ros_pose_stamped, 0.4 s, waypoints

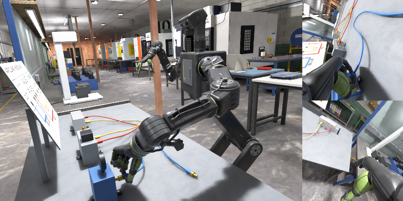R 288 -421 255, 0 0 -100, 100 0 0, 96, tips 15 -12 123, 21 106 124, 4 106 125, -13 107 122, -28 104 102. L 505 566 41, 43 12 -90, -26 97 0, 3, tips 20 -33 107, 19 -57 107, 6 -45 62, -10 -44 56, -22 -42 50. Base. Camera 473 1101 420, -13 -96 -25, -99 15 -7
right_pose: {position: {x: 0.2883, y: -0.4212, z: 0.2552}, orientation: {x: -0.707, y: -0.707, z: 0.000, w: 0.001}}
right_gripper: {position: 0.0960}
right_thumb: {thumb_x: 0.0150, thumb_y: -0.0120, thumb_z: 0.1231}
right_index: {index_x: 0.0211, index_y: 0.1057, index_z: 0.1242}
right_middle: {middle_x: 0.0040, middle_y: 0.1062, middle_z: 0.1253}
right_ring: {ring_x: -0.0125, ring_y: 0.1067, ring_z: 0.1216}
right_little: {little_x: -0.0281, little_y: 0.1044, little_z: 0.1022}
left_pose: {position: {x: 0.5053, y: 0.5657, z: 0.0412}, orientation: {x: -0.127, y: 0.965, z: 0.030, w: 0.227}}
left_gripper: {position: 0.0033}
left_thumb: {thumb_x: 0.0203, thumb_y: -0.0328, thumb_z: 0.1066}
left_index: {index_x: 0.0185, index_y: -0.0570, index_z: 0.1071}
left_middle: {middle_x: 0.0062, middle_y: -0.0453, middle_z: 0.0623}
left_ring: {ring_x: -0.0103, ring_y: -0.0436, ring_z: 0.0560}
left_little: {little_x: -0.0221, little_y: -0.0419, little_z: 0.0504}
base: {forward: 0.0000, left: 0.0000, turn_left: 0.000}

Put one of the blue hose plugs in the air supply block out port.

right_pose: {position: {x: 0.2885, y: -0.4213, z: 0.2551}, orientation: {x: -0.707, y: -0.707, z: 0.000, w: 0.001}}
right_thumb: {thumb_x: 0.0149, thumb_y: -0.0119, thumb_z: 0.1231}
right_index: {index_x: 0.0211, index_y: 0.1056, index_z: 0.1243}
right_middle: {middle_x: 0.0039, middle_y: 0.1062, middle_z: 0.1253}
right_ring: {ring_x: -0.0126, ring_y: 0.1067, ring_z: 0.1216}
left_pose: {position: {x: 0.5074, y: 0.5650, z: 0.0413}, orientation: {x: -0.085, y: 0.974, z: 0.021, w: 0.210}}
left_gripper: {position: 0.0000}
left_thumb: {thumb_x: 0.0192, thumb_y: -0.0411, thumb_z: 0.1025}
left_index: {index_x: 0.0215, index_y: -0.0460, index_z: 0.1001}
left_middle: {middle_x: 0.0062, middle_y: -0.0452, middle_z: 0.0624}
left_ring: {ring_x: -0.0104, ring_y: -0.0437, ring_z: 0.0560}
left_little: {little_x: -0.0213, little_y: -0.0411, little_z: 0.0502}
base: {forward: -0.0001, left: 0.0000, turn_left: 0.000}
